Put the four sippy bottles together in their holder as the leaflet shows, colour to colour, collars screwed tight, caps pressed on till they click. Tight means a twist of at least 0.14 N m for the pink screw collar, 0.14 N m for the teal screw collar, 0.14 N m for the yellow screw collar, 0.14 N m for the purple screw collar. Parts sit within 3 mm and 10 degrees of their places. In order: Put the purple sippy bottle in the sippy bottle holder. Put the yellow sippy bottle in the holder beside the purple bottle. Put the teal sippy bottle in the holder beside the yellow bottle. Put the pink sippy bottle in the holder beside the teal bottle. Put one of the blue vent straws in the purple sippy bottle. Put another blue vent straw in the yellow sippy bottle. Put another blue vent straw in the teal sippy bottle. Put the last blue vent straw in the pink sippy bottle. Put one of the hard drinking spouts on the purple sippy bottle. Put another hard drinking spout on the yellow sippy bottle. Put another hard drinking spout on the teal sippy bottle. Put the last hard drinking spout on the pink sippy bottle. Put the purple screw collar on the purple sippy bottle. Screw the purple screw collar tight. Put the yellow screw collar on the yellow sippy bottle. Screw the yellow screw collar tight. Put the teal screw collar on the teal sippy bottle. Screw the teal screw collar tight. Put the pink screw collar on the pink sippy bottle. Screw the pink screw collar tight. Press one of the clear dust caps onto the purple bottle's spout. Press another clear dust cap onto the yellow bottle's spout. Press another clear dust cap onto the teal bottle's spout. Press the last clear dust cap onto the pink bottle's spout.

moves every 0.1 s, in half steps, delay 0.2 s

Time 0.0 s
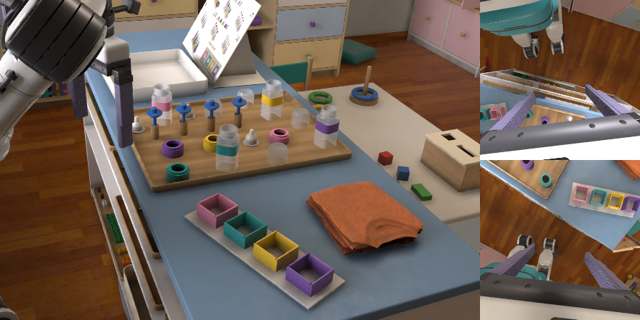C531 R447620473500600500571500430128e456550398 L395620542500600500429500570128e329565575

hold
R500494500 L500494500
R500480500e500482500 L500480500e500482500
R500466500e500464500 L500464500e500464500
R500458500e500456500 L500458500e500456500
R500462500e501458501 L500464500e500460500
R500474500e501470501 L500474500e500470500
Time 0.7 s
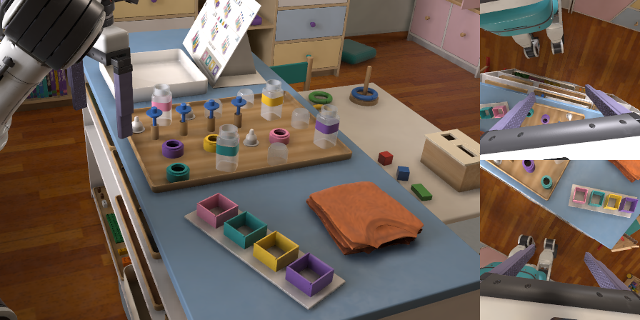C531 R447614473500600500571500430128e456546398 L395614542500600500429500570128e329561575

hold
hold
hold
hold
R500498500
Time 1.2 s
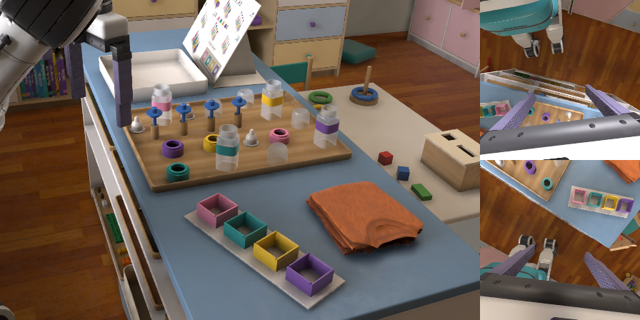C531 R447610473500600500571500430128e456540398 L395610542500600500429500570128e329555575

B500500499
B500500495
B500500487
B500500478
L501500499 B500500469
B500500462
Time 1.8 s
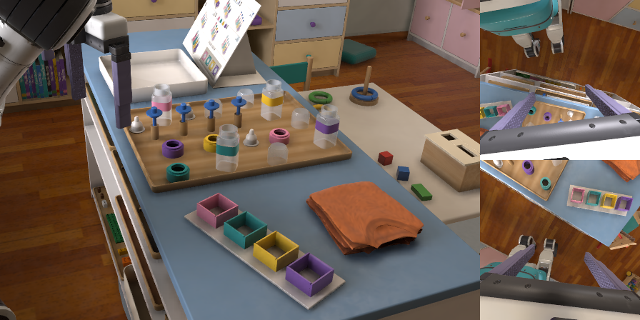C531 R447610470500600500570500428128e455540396 L397610541500600500431500572128e331555575

B500500454
R500500497 B500500447
B500500441
L501498499 B500500436
B500500431
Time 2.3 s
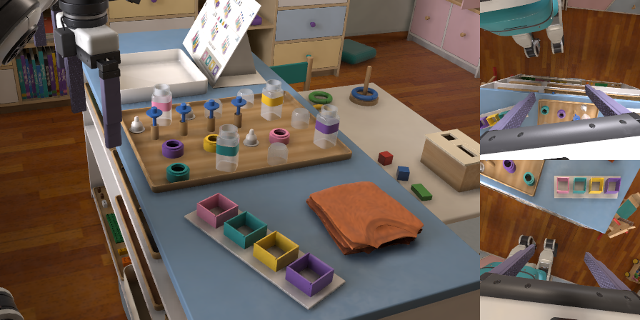C531 R448610452500600500555500416128e440540377 L412610531500600500446500584128e355555578

B500500427
B500500423
B500500420
B500500419
B500500418
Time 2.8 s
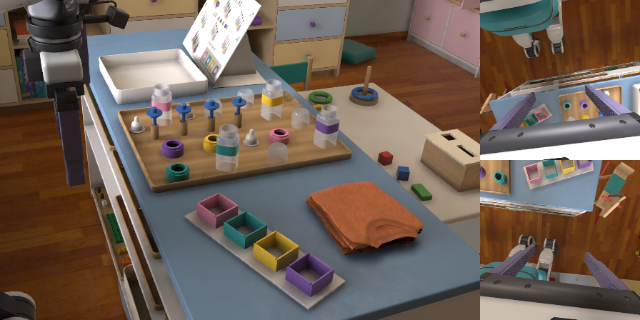C531 R444610429500600500532500405128e421540360 L429610514500600500468500595128e382555575

B500500418
B500500419
B500500421
B500500424
B500500427
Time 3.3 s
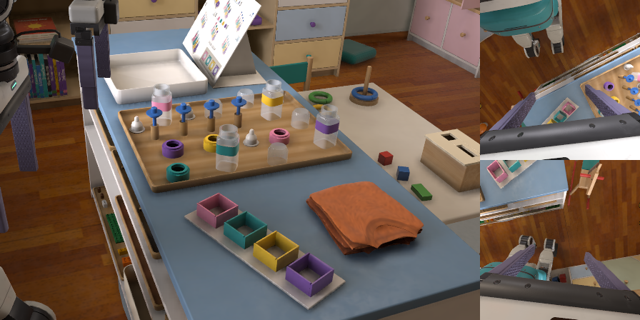C531 R431610403500600500501500400128e388540345 L443610489500600500499500600128e417555561

B500500431
B500500437
B500500443
B500500449
B500500456
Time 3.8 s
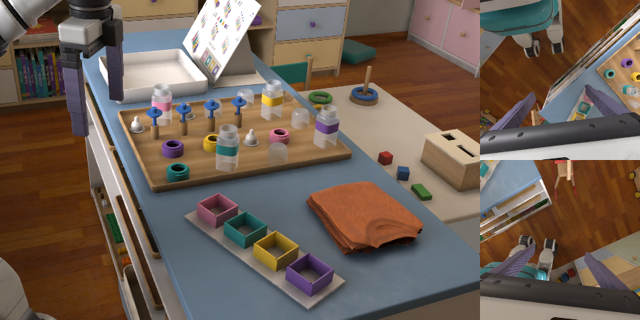C531 R413610384500600500473500404128e351540340 L448610463500600500527500596128e446555537

B500500463
R501500501 B500500471
L501500501 B500500480
B500500488
R501500501 L500502503 B502500497
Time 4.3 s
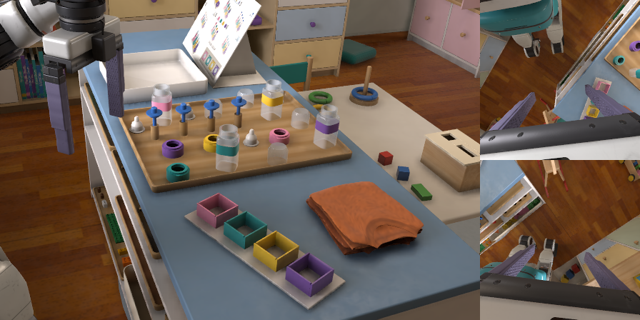C531 R403610378500600500462500408128e338540342 L448610451500600500539500592128e454555526

B510500511
B524501527
B538501541
L506502500 B549502552
B556503560
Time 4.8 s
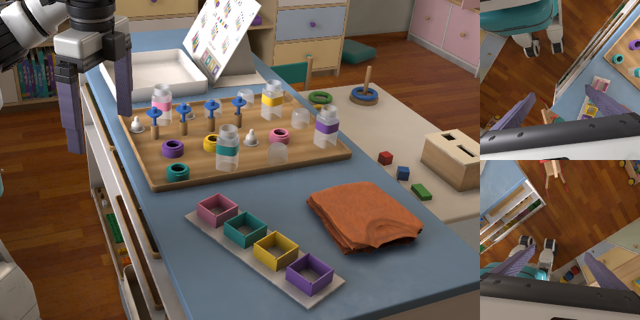C531 R413610377501600500465500406128e344540340 L454610453500600500535500594128e457555526

R501500501 B559503563
R503500503 B557503561
B550503554
B540502543
B527501529
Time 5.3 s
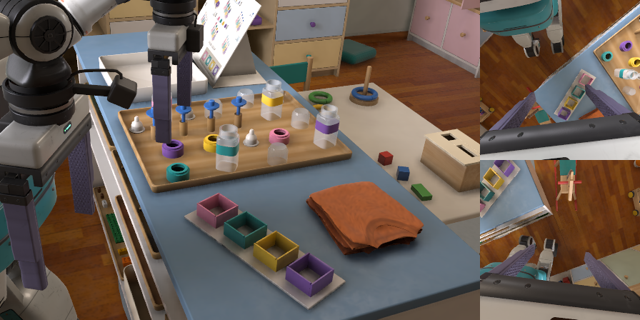C531 R459610383500600500487500401128e399540332 L482610466500600500513500599128e468555538

B512500514
R494498498
R494498498 L496498499
hold
hold
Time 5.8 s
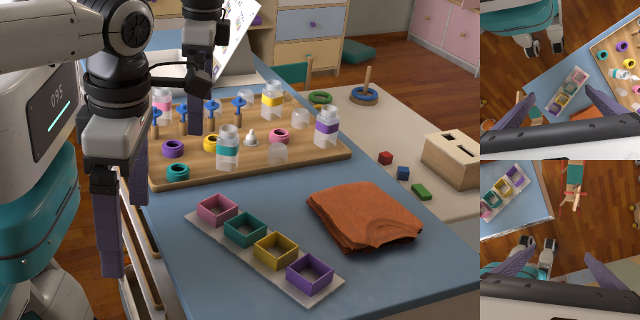C531 R473610387500600500494500400128e423540332 L490610472500600500506500600128e472555544

hold
hold
hold
L506502500499500499500
L518506500494496495500
L538512502488492489500
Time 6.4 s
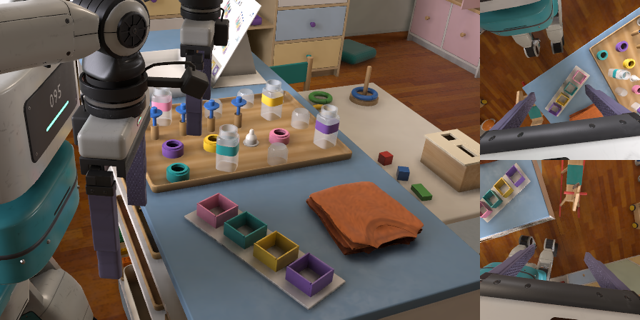C531 R473610387500600500494500400128e422540332 L491610472500600500506500600128e472555544

L561518506483490483500
L583522512479488476500e484530545
L602524521475486467500e475538555
L615522530472484462500e468548563
L622518544472484456500e459554568
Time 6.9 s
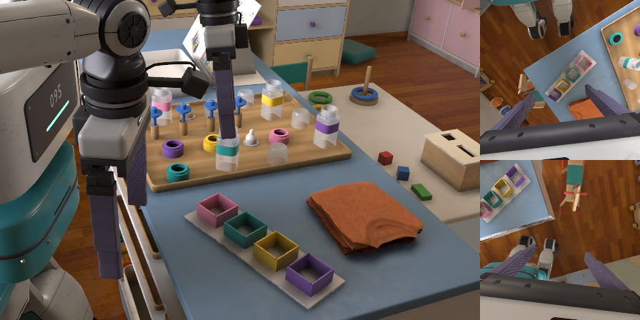C531 R473610387500600500494500400128e422540332 L506614474516598486498514599128e470560551

L623512561474486451500e449560570
L614506574480488447500e440564567
L600500583484490446500e431562562
L580496587487492446500e421562559
L555494586493496448500e418560550
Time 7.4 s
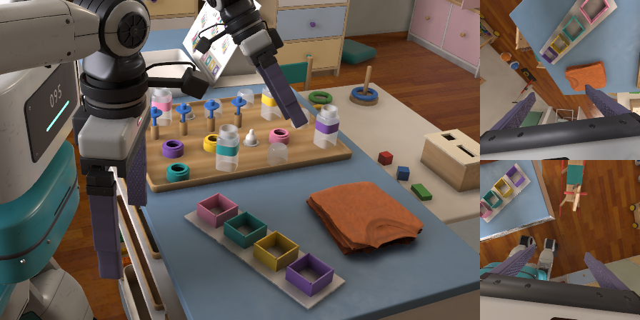C531 R473610387500600500494500400128e422540332 L538618489557577470498538593128e458575569

L532492582498500451500e417554539
L513492570503504454500
L496494558506506460500
L487496545508506467500
L481498534507506474500
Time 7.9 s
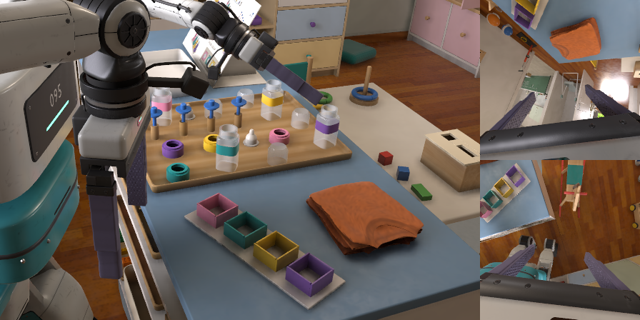C531 R473610387500600500494500400128e422540332 L548616512586540467518537591128e432592582

L480500522506506481500
L484500515503504487500
L492500506502502491500
L496500502
hold
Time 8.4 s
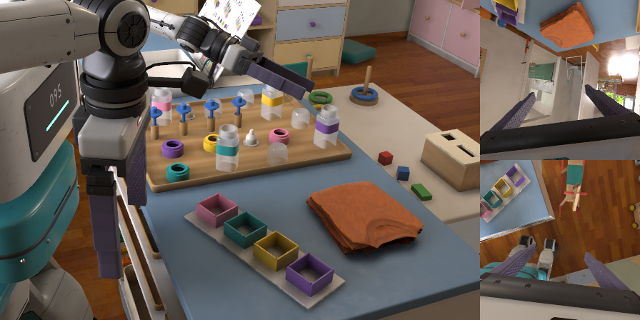C531 R473610387500600500494500400128e422540332 L543616517590527465527529592128e421596583

hold
hold
L503498500
L506494502503500497500
L510484504507502493500
L517474502512504487500
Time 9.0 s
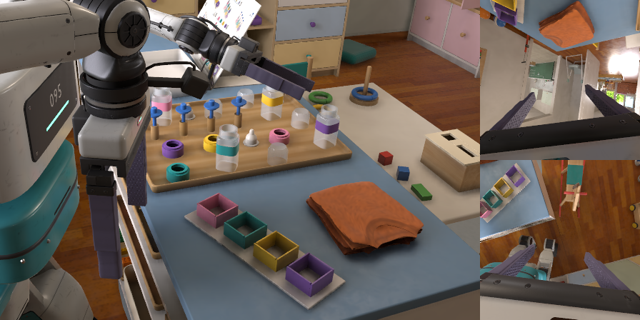C531 R473610387500600500494500400128e422540332 L543616517590526465528528592128e420596583

L524464503516506479500
L529454504521510473500
L531446504525512469500
L531440501531512466500
L529438494536514462500
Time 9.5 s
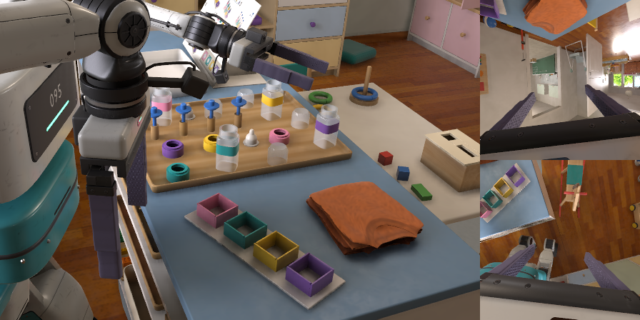C531 R473610387500600500494500400128e422540332 L549607518591515462537508593128e423595583

L528438490541516459500
L526442486548518457500
L523452483551520457500
L520464480556520458500
L517482481561520461500e534496495
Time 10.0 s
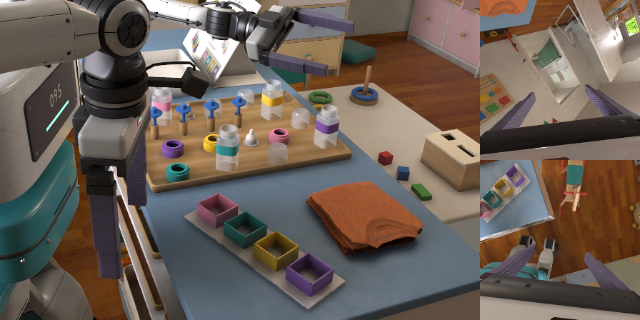C531 R473610387500600500494500400128e422540332 L557591515587499450544457579128e430593582

L519498482567520463500e538498491
L522522490570520469500e539496489
L526538501572520473500e540496488
L529556515575518478500e538502488
L532570531576514484500e536504487
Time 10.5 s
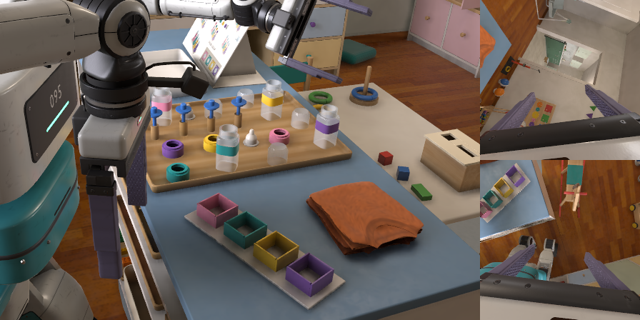C531 R473610387500600500494500400128e422540332 L563590511575508434533409527128e440592580

L534578549576510490500e537502485
L532584566573508496500e539500484
L530588583571506501500e533500484
L527584596568504507500e532502483
L519578605564500512500e532504483
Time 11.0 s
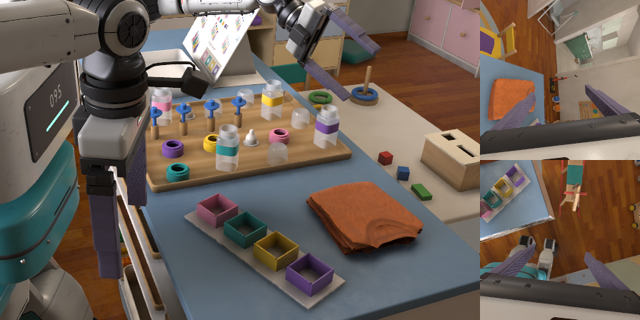C531 R473610387500600500494500400128e422540332 L571611524569545443522412457128e451592576

L511574611560496516500e532508483
L503568615556496518500e532508483
L492558611551494521500e529502483
Re500500500 L485548604545492521500e523502483
L482538596540490522500e520504486
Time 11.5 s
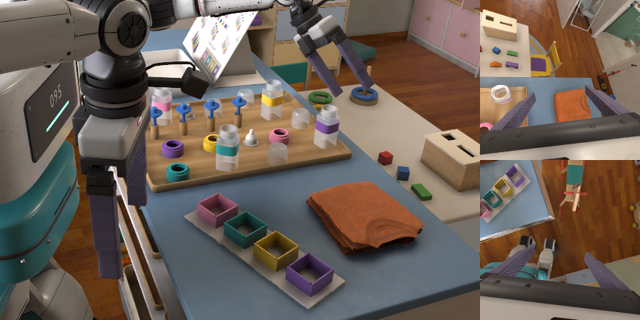C531 R473610387500600500494500400128e422540332 L574631553560577479531453417128e459594571

L477534586534490522500e519504488
L475528574528492520500e518506489
Re499502501 L475520561522494517500e515506489
L479514548518494516500e511502488
L484510534513494512500e509502492
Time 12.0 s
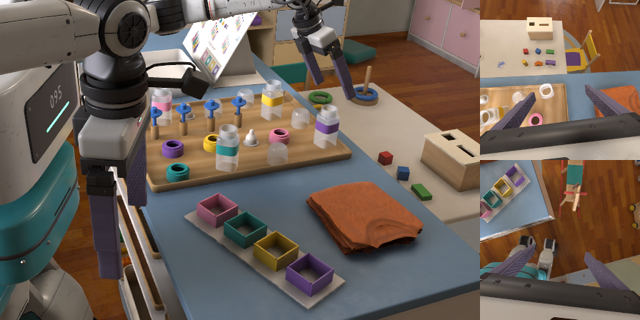C531 R473610387500600500494500400128e422540332 L568641577544590510543489410128e465595567

Re500502500 L489506522509496508500e504504496
L492502512
hold
hold
hold
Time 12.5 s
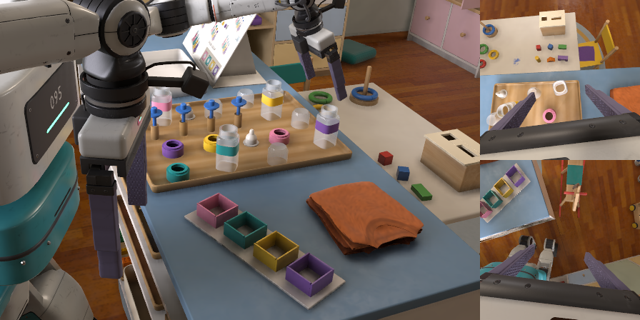C531 R473610387500600500494500400128e422540332 L565643584536591519546500411128e467595565

L507518504501500499460
L516536509501500499460
L520546510500500500460
L519542509
L510524506500500500460
L503508503501500499468
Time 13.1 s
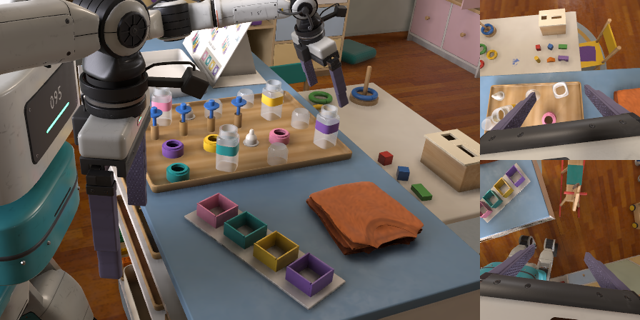C531 R473610387500600500494500400128e422540332 L568650586536591519546500411103e470598562

hold
hold
hold
hold
L509518505
L515536510499500501500
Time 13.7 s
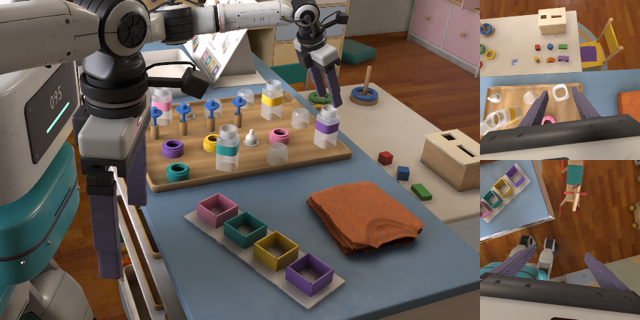C531 R473610387500600500494500400128e422540332 L569652586537591519546500411060e470599562

L512542505
L504534501
L501518501
L501506501
hold
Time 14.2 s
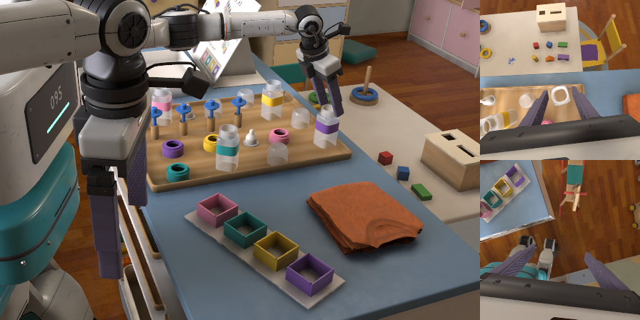C531 R473610387500600500494500400128e422540332 L571661587536591519546500411060e474601558

L499500499500500500460
L497500500500500500460
L499500501500500500460
hold
L500500500500500500460
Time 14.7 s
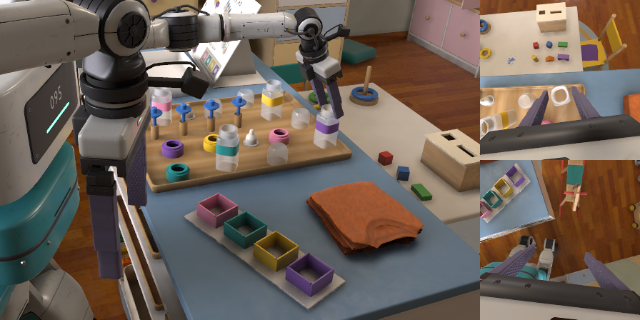C531 R473610387500600500494500400128e422540332 L571661587536591519546500411048e473602559

L500500500500500500490
L500500500500500500490
L500500500500500500490
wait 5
L500468497
L499438489
L492430458500498500500
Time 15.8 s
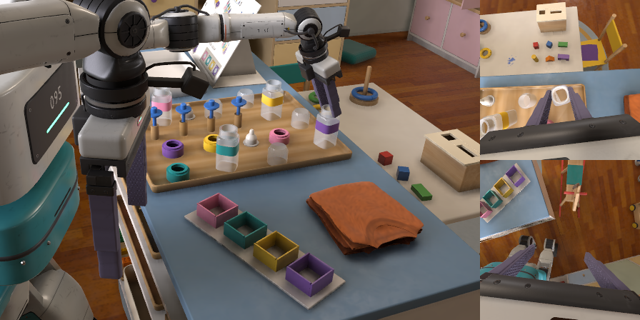C531 R473610387500600500494500400128e422540332 L571661587536591519546500411042e473602559

L486442426
L482466406500498500500
L480486396500496500500
L479498391499496501500
L479500388
